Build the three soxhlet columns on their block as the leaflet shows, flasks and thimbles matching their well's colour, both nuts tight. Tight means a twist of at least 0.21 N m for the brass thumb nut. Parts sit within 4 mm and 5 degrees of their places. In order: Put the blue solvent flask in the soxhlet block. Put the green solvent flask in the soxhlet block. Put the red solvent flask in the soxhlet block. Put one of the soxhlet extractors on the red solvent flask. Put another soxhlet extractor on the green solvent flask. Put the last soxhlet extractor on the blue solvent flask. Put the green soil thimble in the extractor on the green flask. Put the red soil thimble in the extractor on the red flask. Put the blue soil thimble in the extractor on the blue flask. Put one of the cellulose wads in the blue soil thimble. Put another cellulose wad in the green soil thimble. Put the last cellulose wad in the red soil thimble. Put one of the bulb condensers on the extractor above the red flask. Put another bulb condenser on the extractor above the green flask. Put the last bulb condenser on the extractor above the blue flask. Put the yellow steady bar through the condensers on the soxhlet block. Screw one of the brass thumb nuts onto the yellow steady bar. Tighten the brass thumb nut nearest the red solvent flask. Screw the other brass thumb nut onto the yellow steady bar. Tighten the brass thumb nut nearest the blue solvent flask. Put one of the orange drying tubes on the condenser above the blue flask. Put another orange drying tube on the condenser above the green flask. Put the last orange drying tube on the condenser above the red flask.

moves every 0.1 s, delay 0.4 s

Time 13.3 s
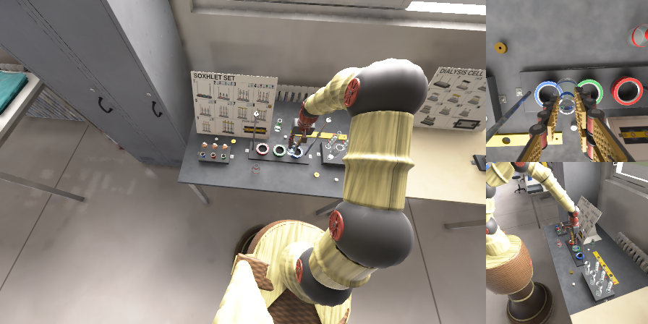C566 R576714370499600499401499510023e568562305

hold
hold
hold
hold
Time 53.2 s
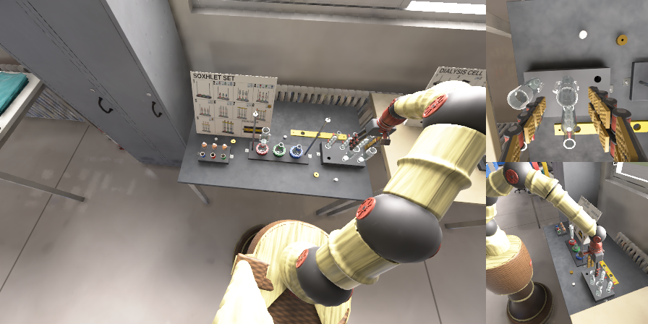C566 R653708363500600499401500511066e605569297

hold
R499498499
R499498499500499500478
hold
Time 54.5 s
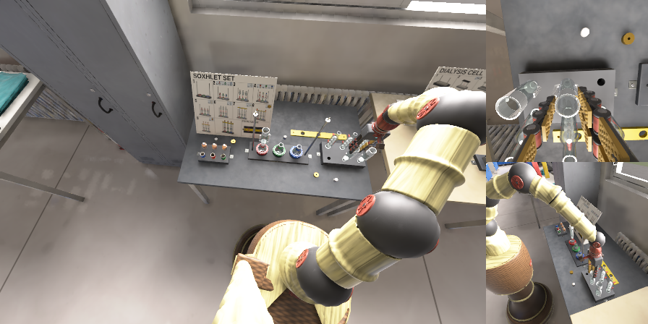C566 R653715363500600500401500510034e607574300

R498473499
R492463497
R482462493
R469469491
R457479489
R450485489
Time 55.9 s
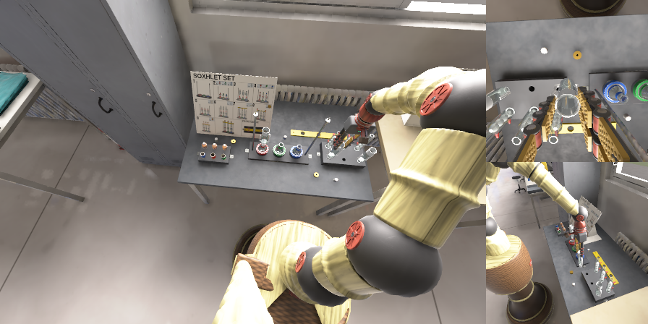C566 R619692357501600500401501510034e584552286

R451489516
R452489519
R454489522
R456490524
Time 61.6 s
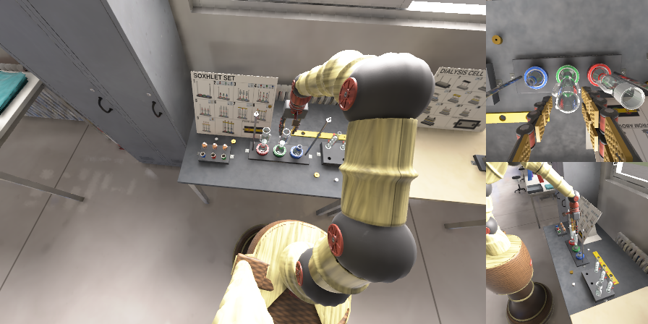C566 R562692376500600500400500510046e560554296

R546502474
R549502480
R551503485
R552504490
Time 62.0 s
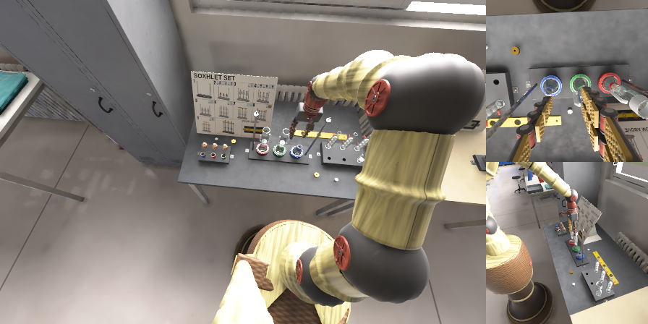C566 R574687366499600500401499510046e565548287

R553504494
R554504498
R554503501
R553503503
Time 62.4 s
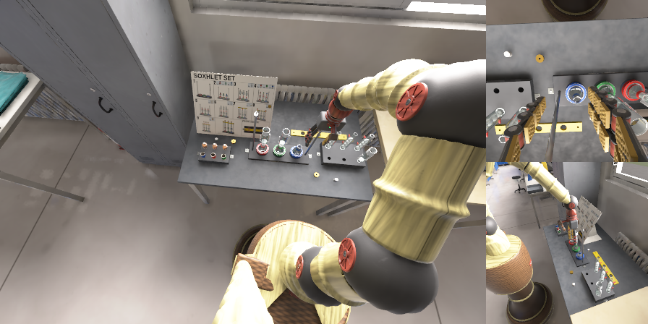C566 R594689358499600500400499510066e573547284

R553503505
R553504506
R553504507
R552503506
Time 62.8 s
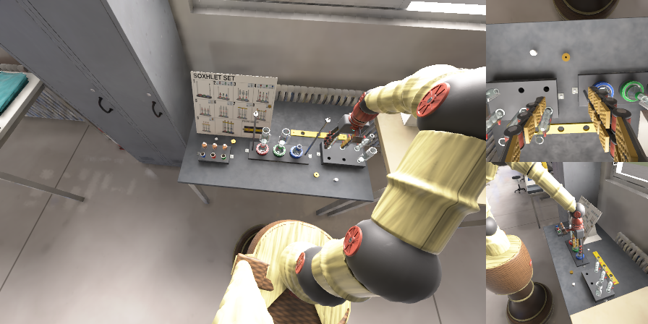C566 R617691357499600500400499510066e584551286

R552503505
R552503504
R551504502
R546506500
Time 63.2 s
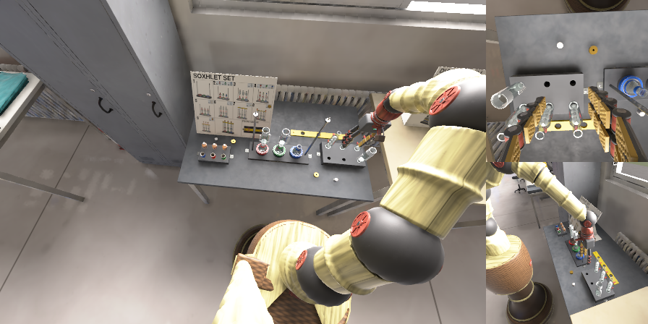C566 R639693359499600500400499510066e596558290

R539509498
R525514498
R512516498
R502511499
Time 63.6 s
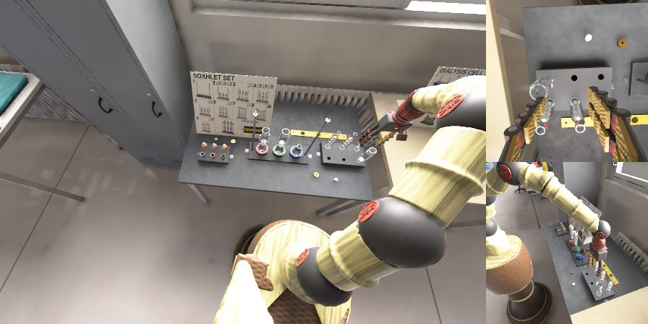C566 R662696361499600500401499510066e608566293

hold
hold
hold
hold
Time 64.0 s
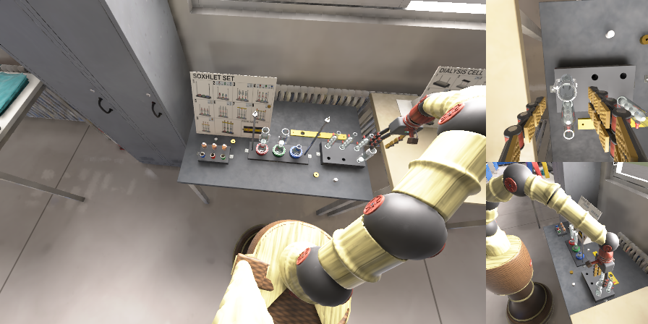C566 R673702361499600500401499510066e615574295

hold
R498498500
R497498500
hold
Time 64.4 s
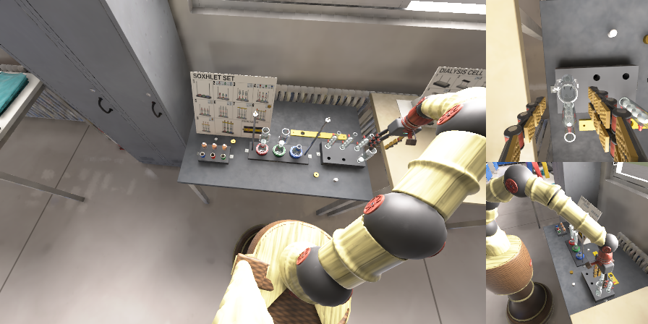C566 R674703361499600500400499510066e615574295

hold
hold
R499507499500500500486
R499516499
R498521499
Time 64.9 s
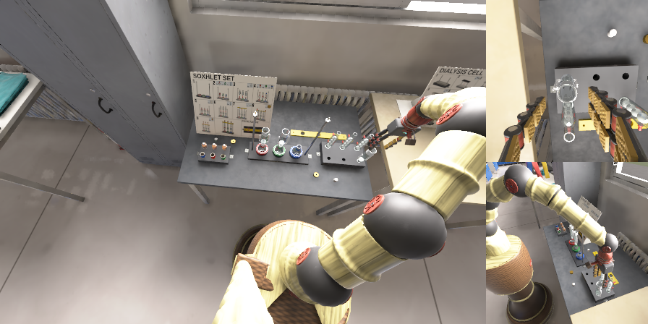C566 R673703361500600500400499510066e615574295

R499520500
R498516499
R498512498
R499504499
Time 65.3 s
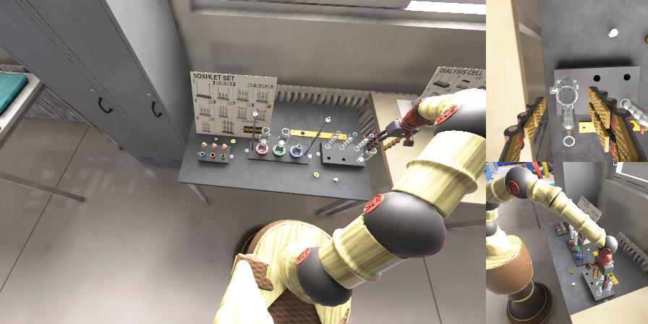C566 R674707361499600500400499510065e616577297

hold
hold
R498498499500500500478
hold
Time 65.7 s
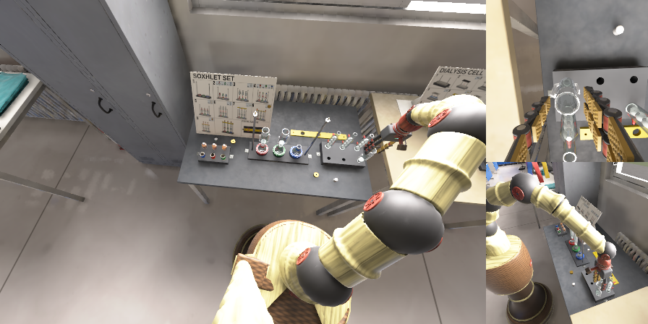C566 R673715361499600500400499510052e618581298

hold
hold
hold
hold
hold
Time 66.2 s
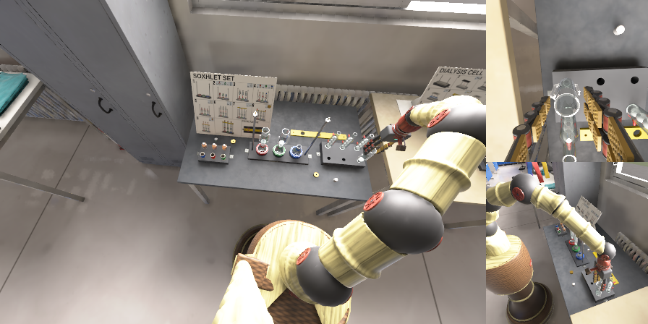C566 R673715361499600500400499510052e618581298

hold
hold
hold
R499486499
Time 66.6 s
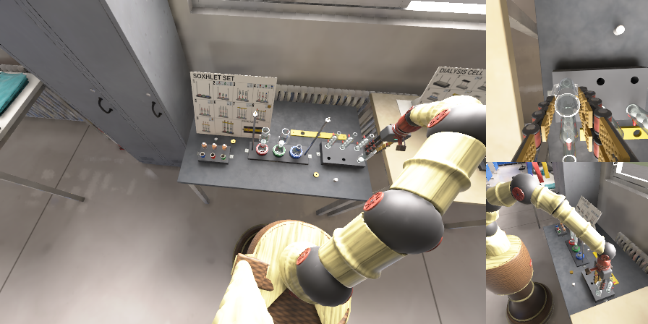C566 R673715361499600500400499510034e618581298

R498473499
R492462500
R483460499
R469465497
R458473494
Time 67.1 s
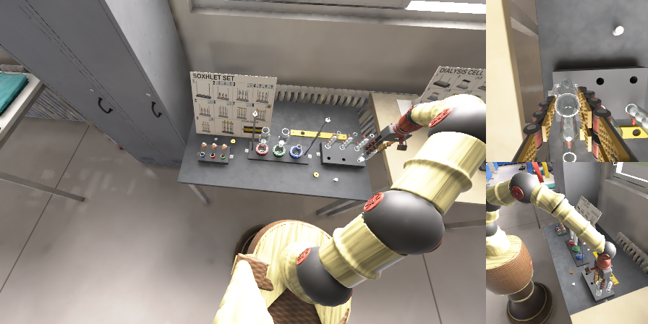C566 R673712360499600500400499510034e617580297

R453478490
R453478487
R454480483
R455480481
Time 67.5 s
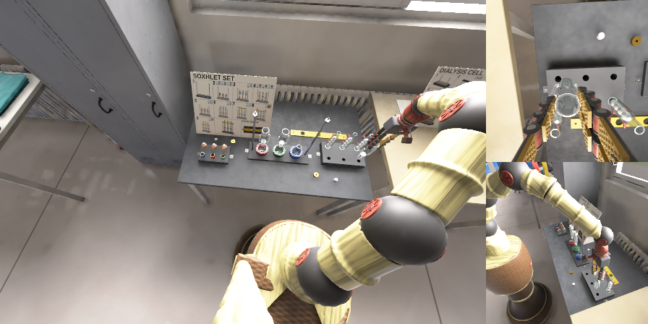C566 R664697360500600500400500510034e610569293

R455479481
R454479481
R454479483
R453480485
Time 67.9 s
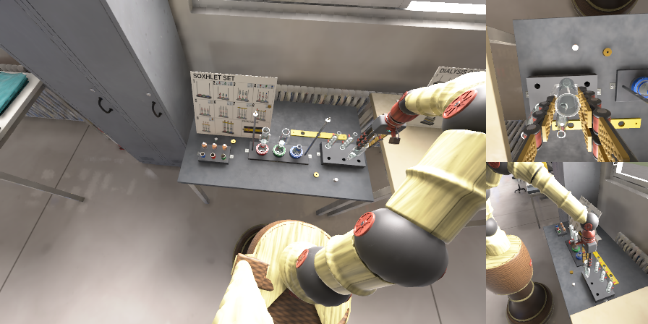C566 R645689354500600501400500510034e598556287

R452480489
R452480494
R453479502
R454479511
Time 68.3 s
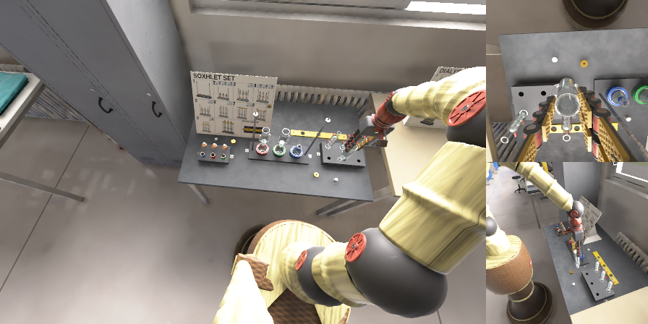C566 R626681347500600501400500510034e585546277

R458479521
R462480528
R467482535500500501500
R472487539
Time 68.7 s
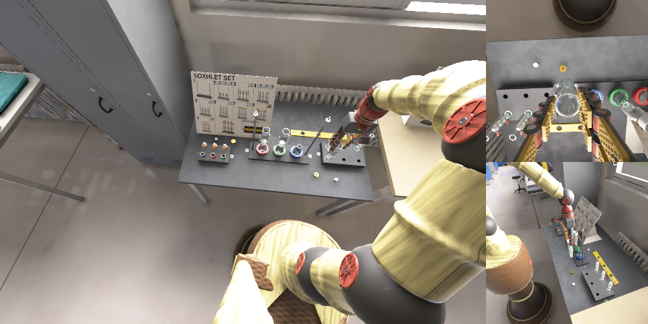C566 R605672346501600500400501510034e574540269

R478498538
R483512534
R489528526
R494539519
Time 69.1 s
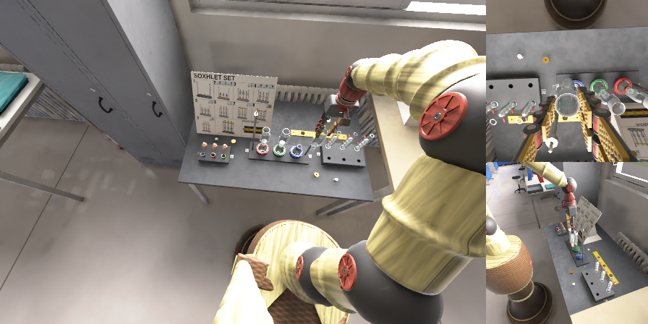C566 R590665359500600499400501510034e569539272

R500542511
R504538506
R508528502
R509518499
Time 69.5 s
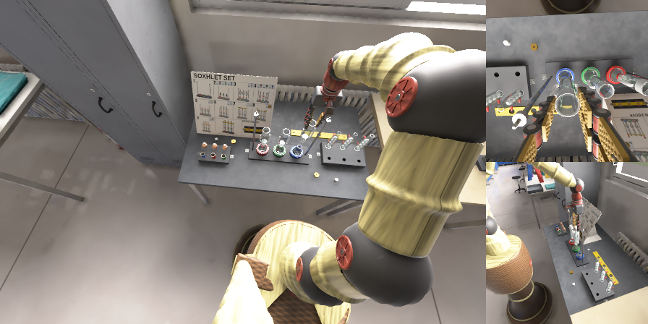C566 R583673372500600499400500510034e568545284

R506508498
hold
hold
hold
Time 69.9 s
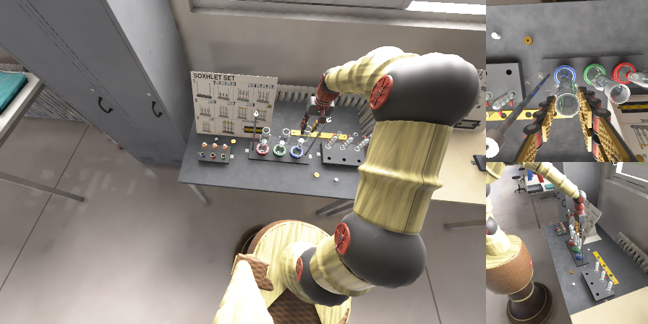C566 R584688375500600499400500510034e569552293

hold
hold
R502498498
R503498498
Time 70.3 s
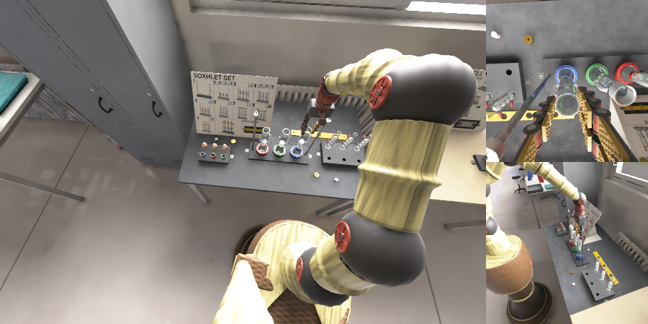C566 R585690375500600500400500510034e570553294

hold
hold
hold
hold
R501499498
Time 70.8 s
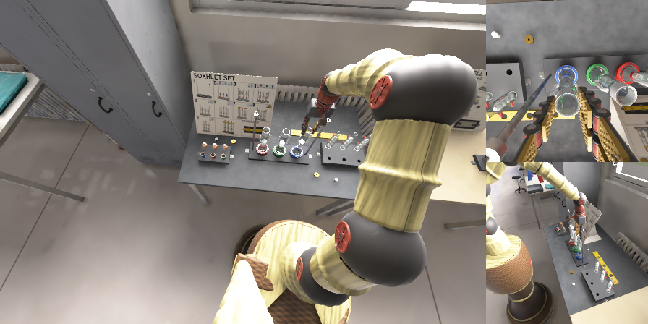C566 R586690375500600500400500510034e570553294

R501501498
R501503498
R500503499
R500503499
R500504499
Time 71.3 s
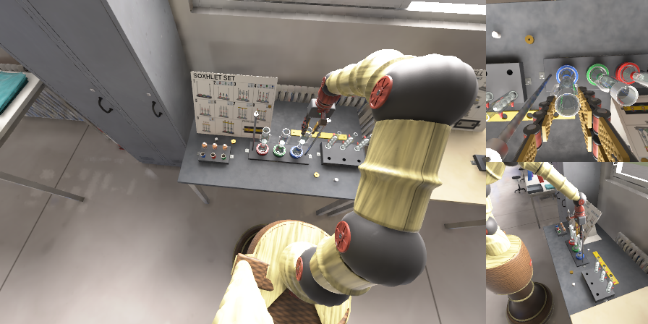C566 R586690375500600500400500510034e570553295

R501504498
R501504499
R501504499
R500504498
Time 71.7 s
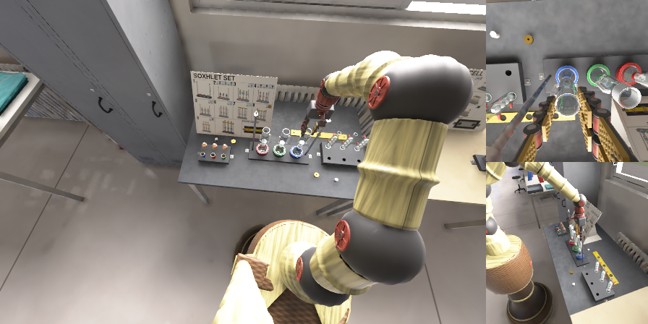C566 R586692374500600499400500510034e571554295

R500503498
R501503498
R501504499
R501504499
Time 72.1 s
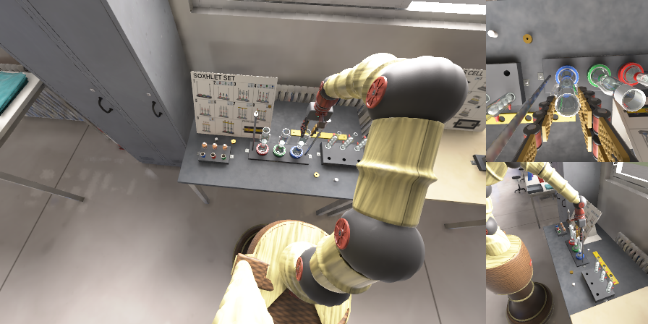C566 R586695375500600500400500510034e571556297

R501503499
R500498498
R500498498
hold
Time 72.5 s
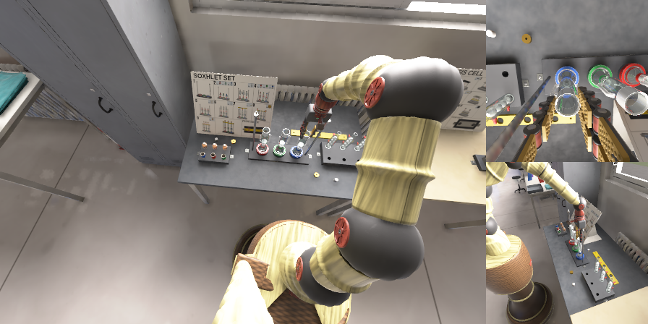C566 R586697374500600500400500510034e571557298

hold
hold
hold
R501498499500500500514
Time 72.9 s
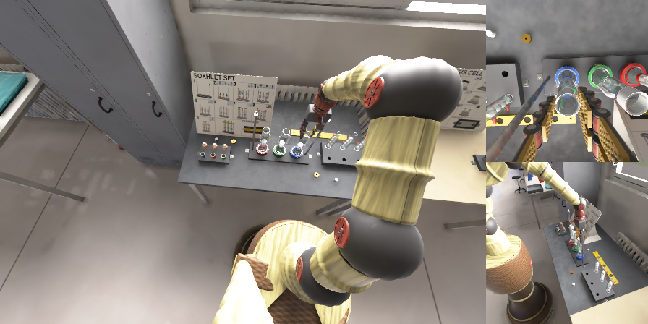C566 R586697375500600500400500510034e571557298

R501498499500500500512
hold
hold
hold
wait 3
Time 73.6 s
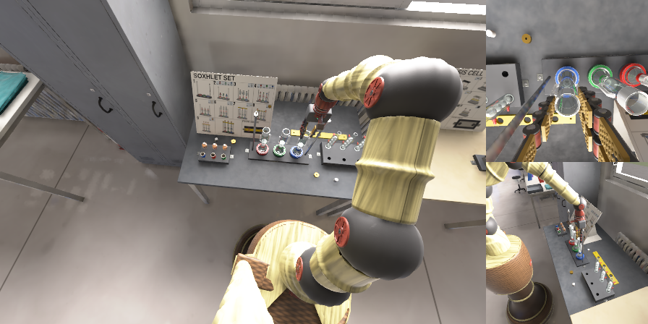C566 R586697375500600499400500510037e571557298

R499488498
R496477498
R484471498
R471475496500500500509
R460484495
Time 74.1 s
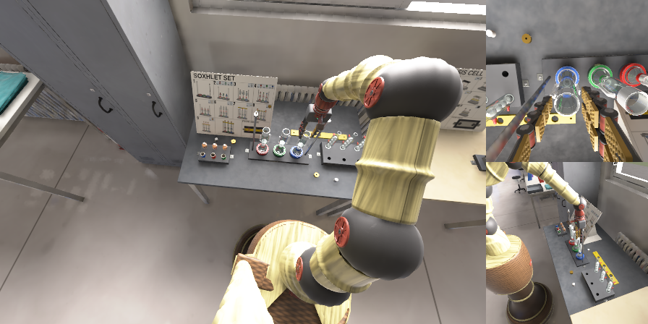C566 R586697375500600499400500510046e571557298

R453494492
R451500489
R451500488
R452500486
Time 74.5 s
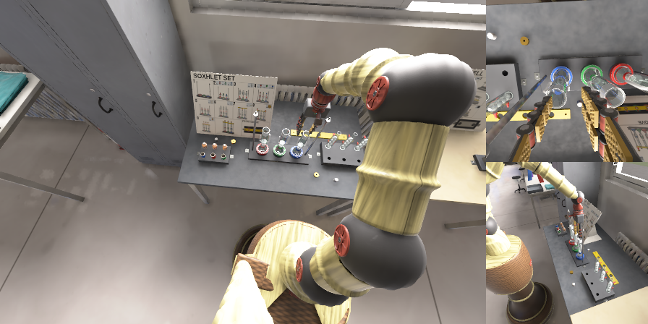C566 R579688374500600500400500510046e567552293

R452501485
R452504485
R452508487
R454515488
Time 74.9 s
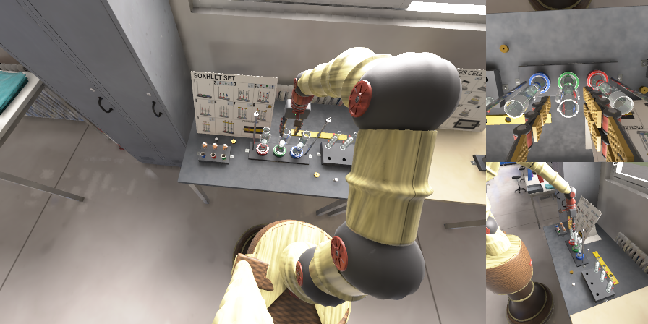C566 R558687370501600500401501510054e558549289

R456521489
R457524490
R457524493
R457525494
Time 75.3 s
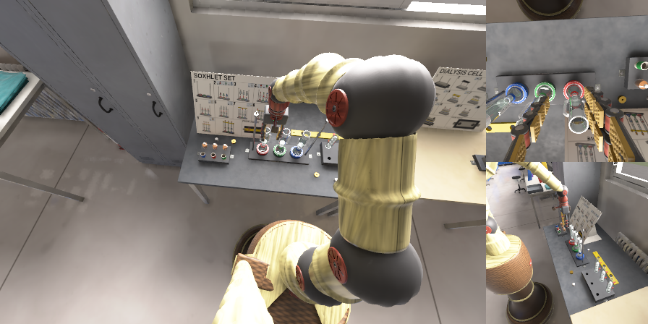C566 R537689365501600500401501510055e549549288

R457525496
R457525498
R457524501
R457524504
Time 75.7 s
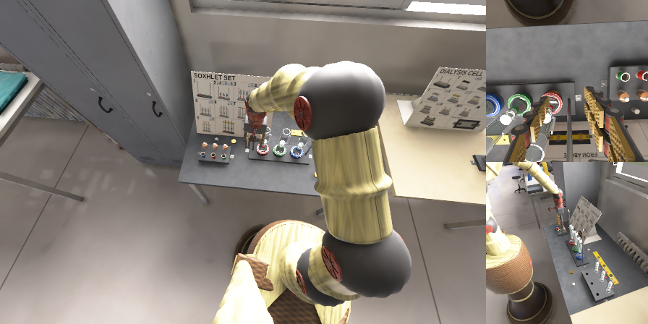C566 R518699361501600499401501510055e540554292

R458524507
R464525508
R471526508
R482524506
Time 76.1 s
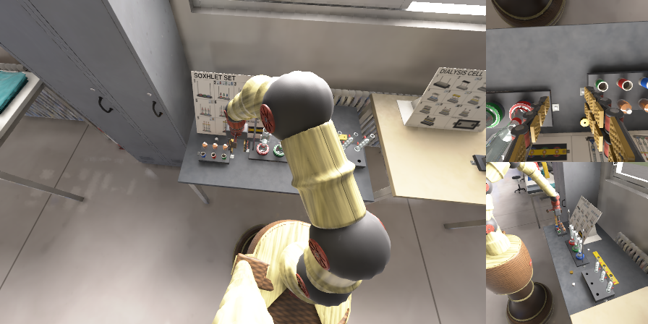C566 R500710361501600499401501510055e529562297

R492520503
R498511500
hold
hold
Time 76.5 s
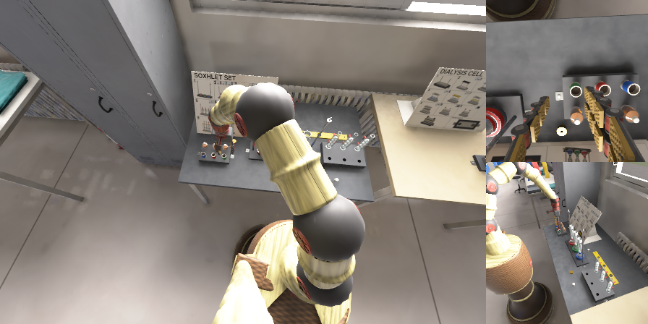C566 R484722364501600499401501510055e518573303

hold
R500510500500500500486
R500521500
R500523499
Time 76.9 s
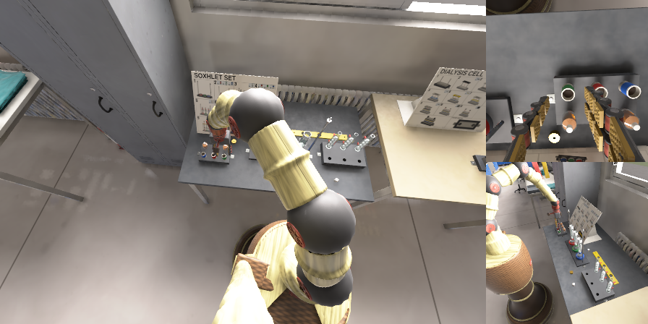C566 R482728365501600499400501510055e516578305

R500516500501500501500
R501508499
hold
hold
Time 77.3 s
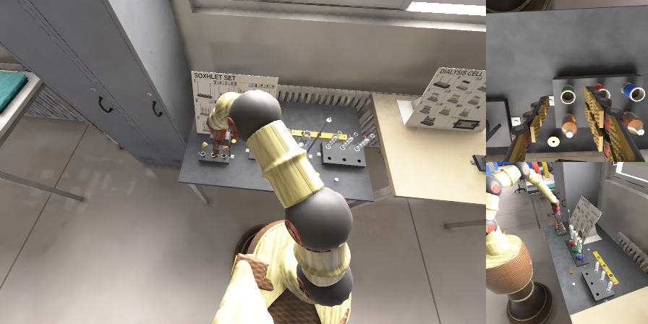C566 R481733365501600499400501510055e515582308

R500498499500500500479
hold
hold
hold
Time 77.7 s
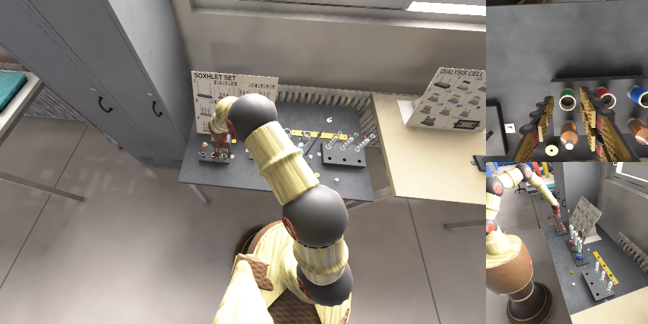C566 R482738365500600500400500510041e514585309

hold
hold
hold
hold
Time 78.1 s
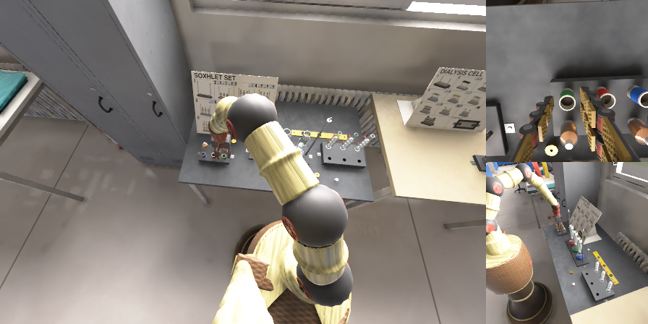C566 R481738365500600500400500510040e514585309

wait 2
R501485499
R503471499
R510458499
R518454499
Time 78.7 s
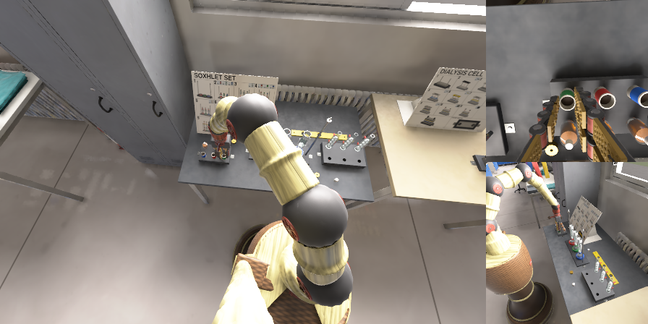C566 R481738365500600500400500510023e514585309

R526454501
R532457501
R535458500
R536458499
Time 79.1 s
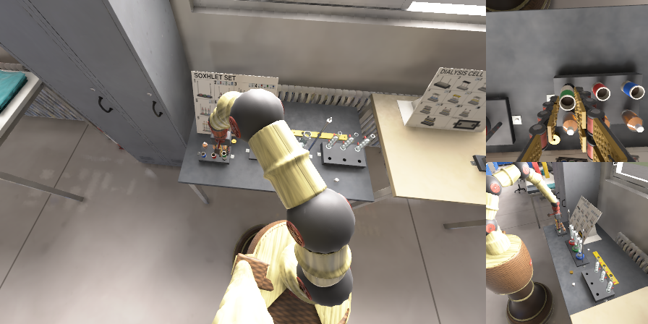C566 R483728365500600500400500510023e517577305

R536458498
R538460498
R542465497
R546471497
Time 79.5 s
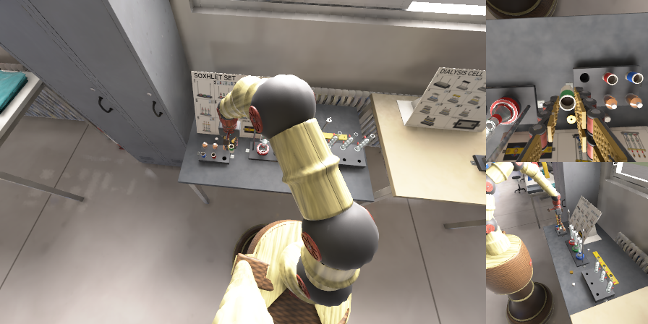C566 R495709366499600500400499510023e527564299

R549475498
R550476500
R549476502
R549476504
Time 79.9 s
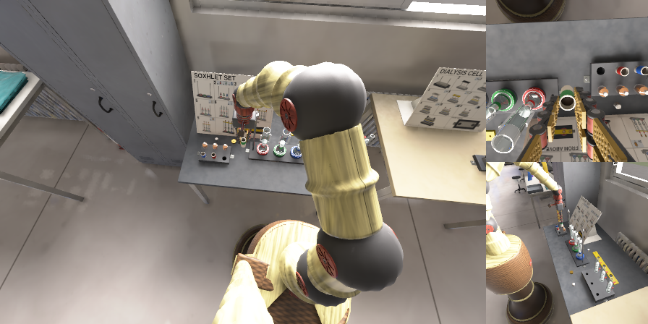C566 R511693365499600500400499510023e538553291

R549476508
R548477512
R545478516
R541482519
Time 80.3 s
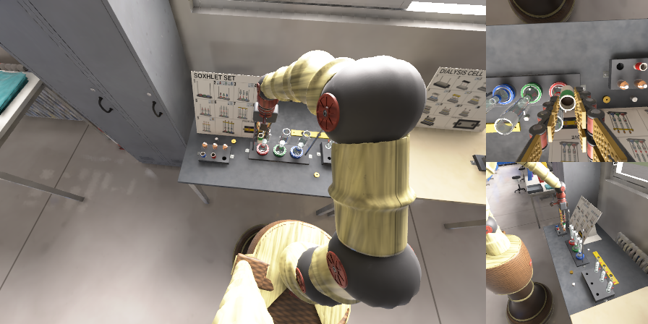C566 R531683366499600500401499510023e548547285

R533494518
R524506515
R514514508
R506515502
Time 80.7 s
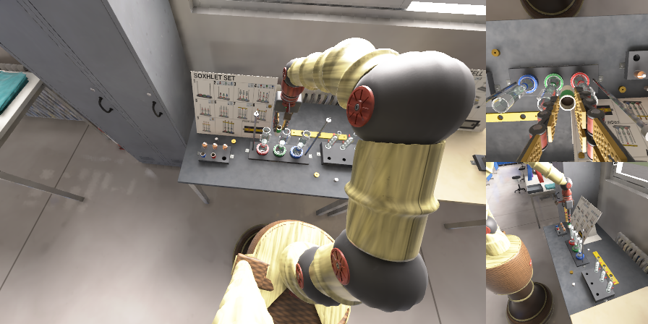C566 R551674371499600500400499510023e556545284

R502509498
R501501498
hold
hold
